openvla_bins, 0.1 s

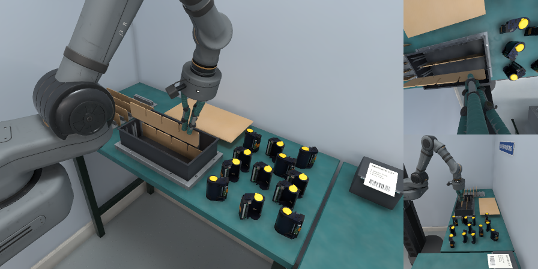R -40 -20 803, -21 71 68, 97 23 6, 7. Base. Camera 613, 4 -81 -58

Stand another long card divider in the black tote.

128 129 127 128 128 128 1 128 128 128
